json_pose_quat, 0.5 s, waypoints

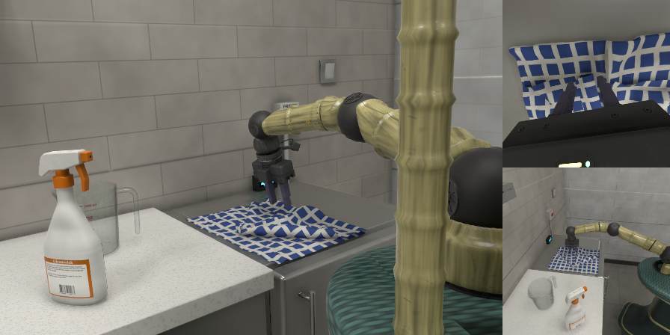R 741 140 50, 14 -20 -97, -79 -61 1, 42. Camera -432 353 401, 97 -11 -21, -13 -99 -5
{"arm": {"position": [0.741, 0.140, 0.050], "rotation": [0.058, 0.890, -0.439, 0.106], "gripper": 0.042}}

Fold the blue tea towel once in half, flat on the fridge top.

{"arm": {"position": [0.738, 0.142, 0.023], "rotation": [0.091, 0.891, -0.435, 0.091]}}
